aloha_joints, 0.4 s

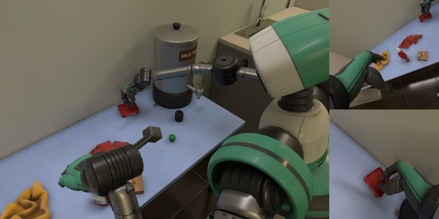R joints 97 6 -107 38 -108 45 -131, 760 -68 55, 0 0 -100, 100 -3 0, 9, tips 15 33 124, 23 56 125, 6 56 125, -10 43 56, -22 42 51. L joints -17 60 78 136 88 -102 18, 339 405 328, 0 0 -100, -100 0 0, 96, tips 15 12 123, 21 -106 124, 4 -106 125, -13 -107 122, -28 -104 102. Torso joints 149. Base. Camera 60 533 801, 47 -60 -65, -77 -64 3
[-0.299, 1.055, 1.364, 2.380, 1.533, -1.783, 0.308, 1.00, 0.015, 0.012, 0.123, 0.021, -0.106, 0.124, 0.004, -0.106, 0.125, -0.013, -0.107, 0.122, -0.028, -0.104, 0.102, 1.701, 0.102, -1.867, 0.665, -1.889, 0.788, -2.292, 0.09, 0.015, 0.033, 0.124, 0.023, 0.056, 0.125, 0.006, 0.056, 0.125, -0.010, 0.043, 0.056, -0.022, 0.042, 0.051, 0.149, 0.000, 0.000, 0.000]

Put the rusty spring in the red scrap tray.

[-0.299, 1.055, 1.364, 2.380, 1.533, -1.783, 0.308, 1.00, 0.015, 0.012, 0.123, 0.021, -0.106, 0.124, 0.004, -0.106, 0.125, -0.013, -0.107, 0.122, -0.028, -0.104, 0.102, 1.678, 0.084, -1.868, 0.629, -1.890, 0.770, -2.303, 0.00, 0.016, 0.043, 0.121, 0.023, 0.051, 0.124, 0.006, 0.052, 0.123, -0.010, 0.043, 0.056, -0.021, 0.042, 0.051, 0.149, 0.000, 0.000, 0.000]
